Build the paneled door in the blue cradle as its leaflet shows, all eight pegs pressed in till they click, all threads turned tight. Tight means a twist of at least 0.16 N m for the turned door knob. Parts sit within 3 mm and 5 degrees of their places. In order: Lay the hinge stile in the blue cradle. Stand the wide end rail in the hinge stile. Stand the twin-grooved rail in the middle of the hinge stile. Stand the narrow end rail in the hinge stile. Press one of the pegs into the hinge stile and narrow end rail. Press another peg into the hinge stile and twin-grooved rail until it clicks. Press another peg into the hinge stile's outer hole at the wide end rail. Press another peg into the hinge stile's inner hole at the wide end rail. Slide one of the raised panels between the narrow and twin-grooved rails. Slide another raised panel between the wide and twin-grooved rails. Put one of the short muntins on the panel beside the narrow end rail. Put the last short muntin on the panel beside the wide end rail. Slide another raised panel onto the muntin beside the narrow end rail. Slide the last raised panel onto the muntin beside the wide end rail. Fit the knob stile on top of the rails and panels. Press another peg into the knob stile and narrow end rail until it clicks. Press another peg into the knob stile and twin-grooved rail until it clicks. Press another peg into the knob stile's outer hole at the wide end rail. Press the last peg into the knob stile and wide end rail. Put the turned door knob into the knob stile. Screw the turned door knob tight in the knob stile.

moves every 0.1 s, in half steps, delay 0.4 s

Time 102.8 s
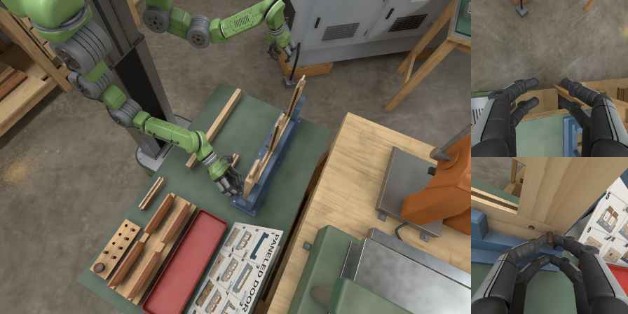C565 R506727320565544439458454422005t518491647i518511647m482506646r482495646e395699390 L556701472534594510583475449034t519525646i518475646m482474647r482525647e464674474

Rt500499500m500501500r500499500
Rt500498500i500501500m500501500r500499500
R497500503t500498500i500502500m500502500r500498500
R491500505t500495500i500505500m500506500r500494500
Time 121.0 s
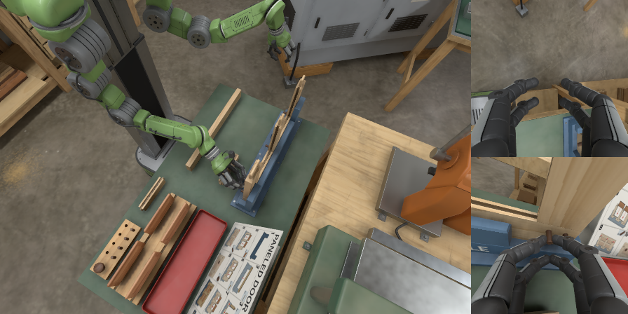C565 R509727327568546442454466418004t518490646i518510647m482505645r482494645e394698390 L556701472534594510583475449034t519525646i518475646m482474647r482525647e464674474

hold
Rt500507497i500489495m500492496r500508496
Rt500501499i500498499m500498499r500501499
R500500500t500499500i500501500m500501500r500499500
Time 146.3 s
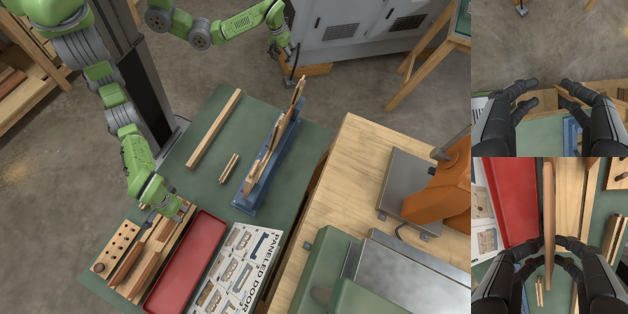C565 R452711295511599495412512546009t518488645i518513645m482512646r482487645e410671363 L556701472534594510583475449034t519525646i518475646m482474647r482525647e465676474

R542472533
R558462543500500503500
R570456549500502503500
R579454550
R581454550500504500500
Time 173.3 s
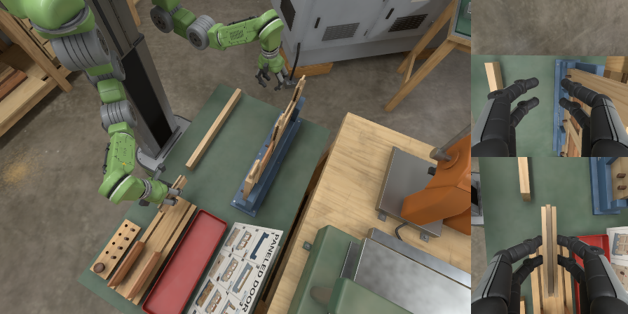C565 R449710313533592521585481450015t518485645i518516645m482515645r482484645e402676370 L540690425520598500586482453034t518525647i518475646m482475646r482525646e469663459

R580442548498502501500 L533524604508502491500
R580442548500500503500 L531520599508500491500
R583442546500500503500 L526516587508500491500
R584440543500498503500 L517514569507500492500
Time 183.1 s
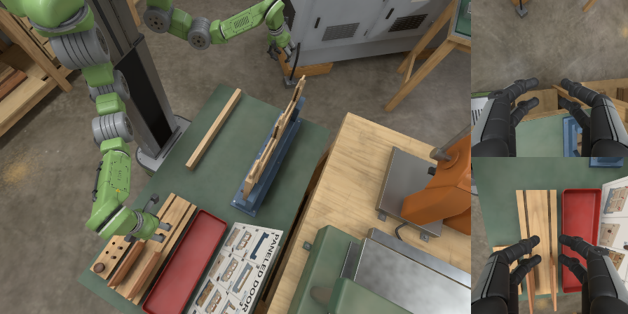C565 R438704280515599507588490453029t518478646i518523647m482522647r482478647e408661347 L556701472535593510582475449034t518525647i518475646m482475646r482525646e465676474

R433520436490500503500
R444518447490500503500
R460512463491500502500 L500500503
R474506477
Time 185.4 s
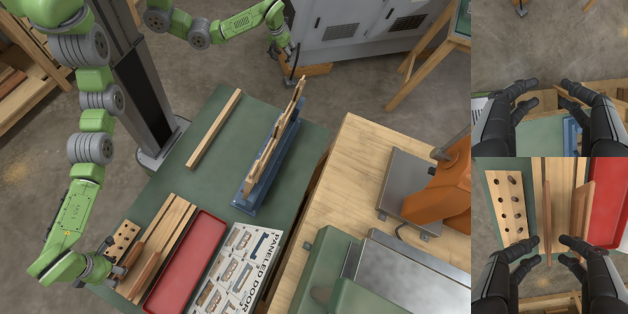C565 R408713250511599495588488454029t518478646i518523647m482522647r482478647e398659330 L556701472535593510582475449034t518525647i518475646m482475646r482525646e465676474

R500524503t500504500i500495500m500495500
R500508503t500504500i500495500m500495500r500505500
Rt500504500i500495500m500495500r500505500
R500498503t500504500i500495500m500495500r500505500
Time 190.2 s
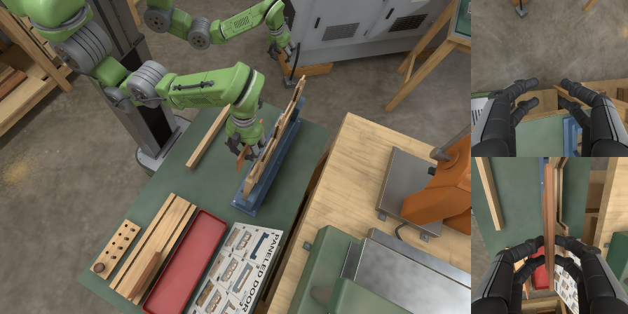C565 R511656332508600495588491454009t518487645i518512645m482512645r482487646e443630365 L556701472535593510582475449034t518525647i518475646m482475646r482525646e465676474

R560480587502498499500
R560488587
R562494586
R561504582503500497500
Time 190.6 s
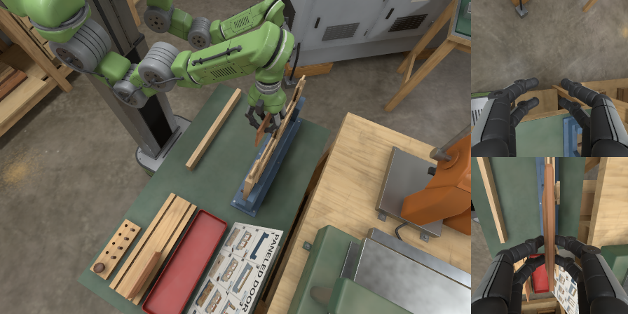C565 R525649350507600495588491454009t518487645i518512645m482512645r482487646e453621371 L556701472535593510582475449034t518525647i518475646m482475646r482525646e464676474

R556512576e550510534 Le503502500
R543524560e537516530
R531530545e525522521
R517534525e514528511
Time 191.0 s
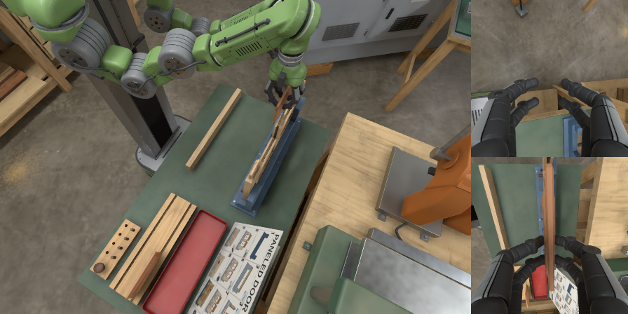C565 R539647369507600496588492454009t518487645i518512645m482512645r482487646e464617379 L556702472535593510582475449034t518525647i518475646m482475646r482525646e464676474

R508534509
R500528500
R496518498
hold
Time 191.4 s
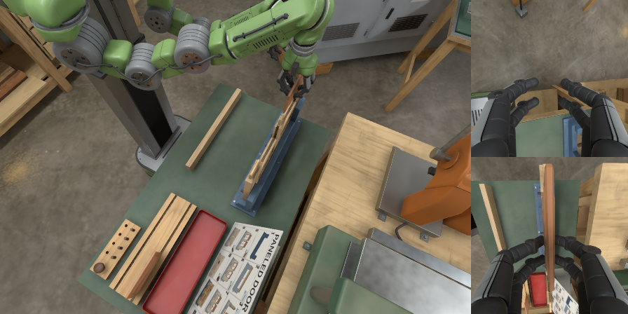C565 R548651380507600497588493454009t518487645i518512645m482512645r482487646e472619386 L556702472535593510582475449034t518525647i518475646m482475646r482525646e465676474

hold
hold
R496498498
hold
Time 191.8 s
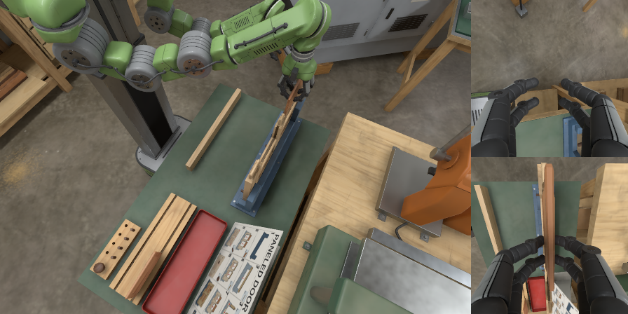C565 R549658382508600497588492454009t518487645i518512645m482512645r482487646e473624387 L556702472535593510582475449034t518525647i518475646m482475646r482525646e465676474

R493502498
R492506496501500502500
R492508496
R493508498t501532479m500456468
R494508499e499506498
R494508499e499504498
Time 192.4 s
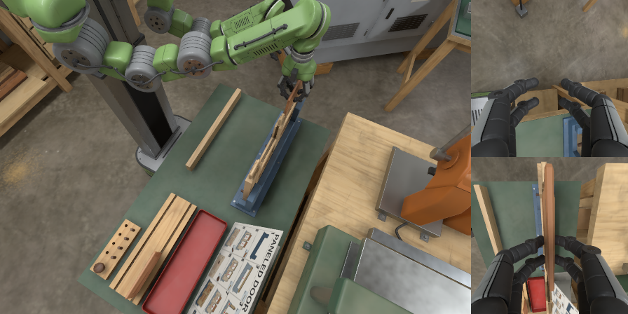C565 R549658382508600497588492454009t518487645i518512645m482512645r482487646e473625387 L556702472534593510582475449034t518525647i518475646m482475646r482525646e465676474

R496508501e500506497
R497508500e502506499
hold
hold
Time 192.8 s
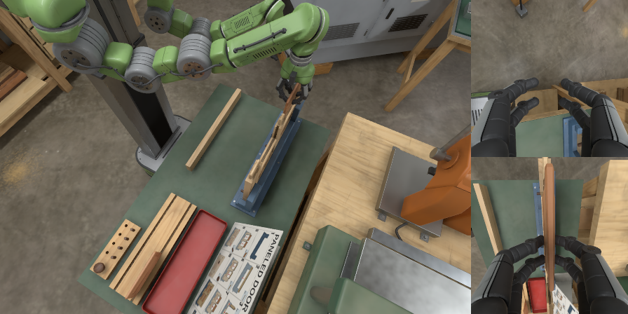C565 R549661381507600497588493454009t519487645i518512645m482512645r482487646e472627386 L556702472534593510582475449034t518525647i518475646m482475646r482525646e465676474

R494498499
hold
hold
R496504498
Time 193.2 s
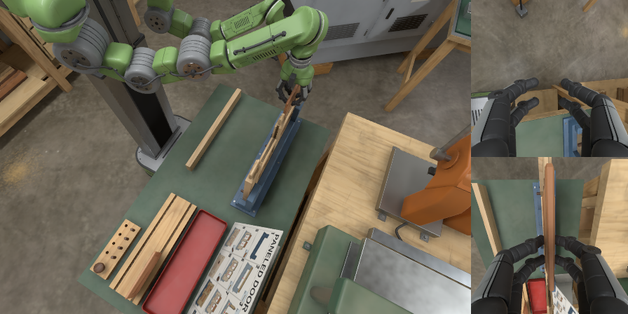C565 R549662381507600497588493454009t519487645i518512645m482512645r482487646e472627386 L556702472534593510582475449034t518525647i518475646m482475646r482525646e465676474

R496516498
R496534498
R497550500
R496558501
R494554499
R496542498
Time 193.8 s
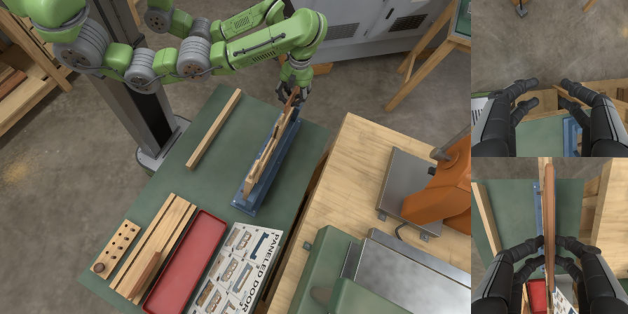C565 R549663381507600497588493454009t519487645i518512645m482512645r482487646e472629386 L556702472534593510582475449034t518525647i518475646m482475646r482525646e465676474

R496528498e497518497
R496518501e499510498
R496510501e500506497
R497504500e503504500
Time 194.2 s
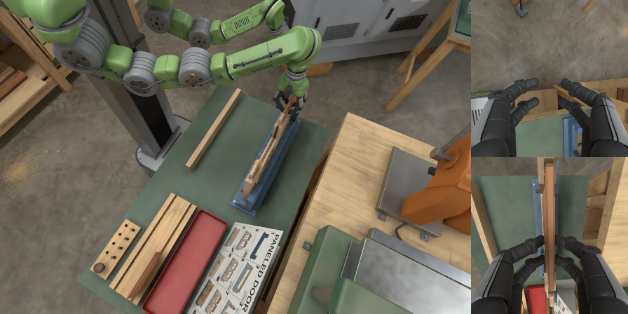C565 R549674381507600497588493454009t519487645i518512645m482512645r482487646e471639386 L556702472534593510582475449034t518525647i518475646m482475646r482525646e465676474

Re502500499 Le500494500
hold
hold
Rt500530481i500458470m500458471r500543469
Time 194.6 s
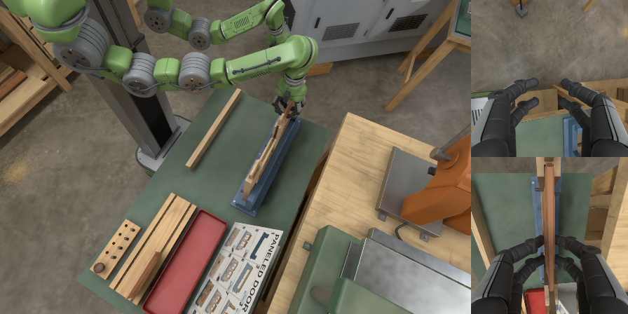C565 R549681381507600497588493454009t519487645i518512645m482512645r482487646e471642386 L556702472534593510582475449034t518525647i518475646m482475646r482525646e465676474

Rt500516492i500477488m500477489r500524488
R496498498t500499500i500499500m500499500r500501500
Ri500501500m500501500r500499500
Rt500499500i500501500m500501500r500499500
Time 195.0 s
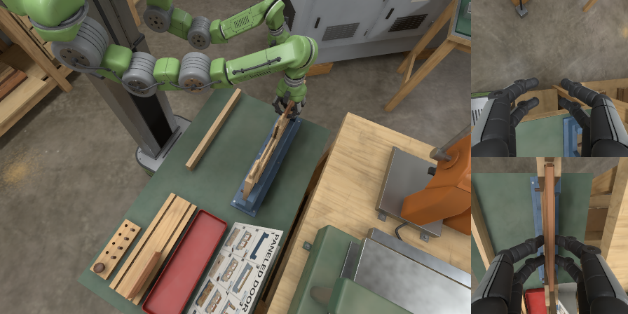C565 R549681381507600497588493454009t519487645i518512645m482512645r482487646e471642386 L556702472534593510582475449034t518525647i518475646m482475646r482525646e464675474

R496496498t500499500i500501500m500501500r500499500
R497490500t500498500i500502500m500502500r500498500
R497476500t500493500i500507500m500507500r500493500
R494462499m500507500
R491446492
R484436480499500498500t500499500
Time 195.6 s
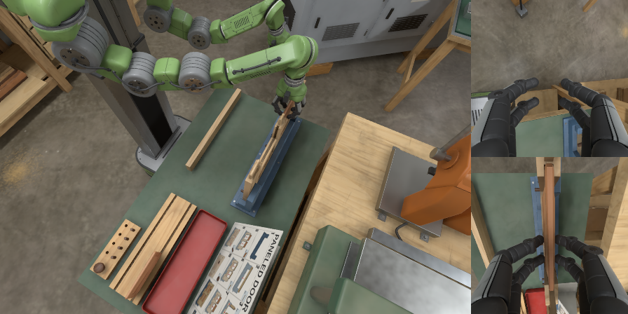C565 R549680381507600497588493454015t519484646i518515646m482515646r482484646e471642386 L556702472534593510582475449034t518525647i518475646m482475646r482525646e464675474

R472436466497500497500t500500501
R460442450497500497500
R448454432497500497500
R437468422496500495500
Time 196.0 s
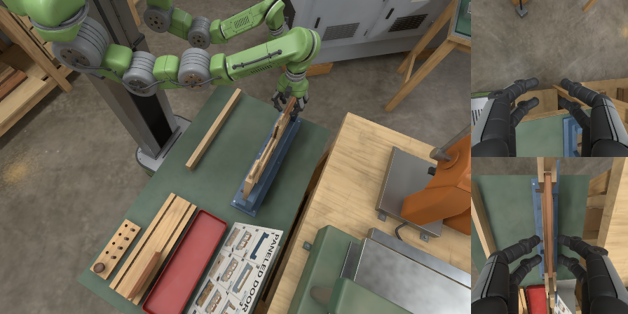C565 R548673381507600497588493454028t519478646i518521646m482521646r482478646e471637386 L556702472534593510582475449034t518525647i518475646m482475646r482525646e464675474

R431484417496500495500
R426496418497500497500
R425510419499500498500
R423520421497500500500
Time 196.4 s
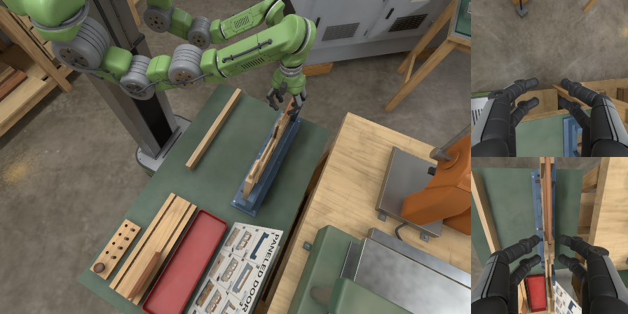C565 R541661371510599496588489454029t519478647i518522646m482522646r482477646e465632381 L556702472534593510582475449034t518525647i518475646m482475646r482525646e464675474

R421530425497502500500e437526476 Le502502499
R422536429497502500500e438530481
R422542429e444536481
R424544428498500501500e451542481 Le498494501
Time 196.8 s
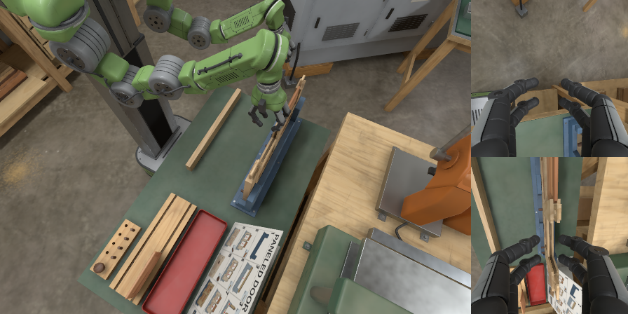C565 R526660353515599494588484455028t519478647i518522646m482522646r482477646e452636375 L556701472534593510582475449034t518525647i518475646m482475646r482525646e464675474

R427546428500500500500
R427546428
R427546428
R427544428498500501500
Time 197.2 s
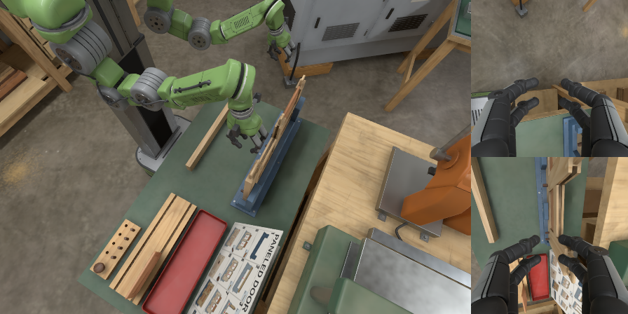C565 R512666340516598492587482454029t519478647i518522646m482522646r482477646e439643370 L556702472534593510582475449034t518525647i518475646m482475646r482525646e465676474

R428544427
R430542426
R431536424
R430534423
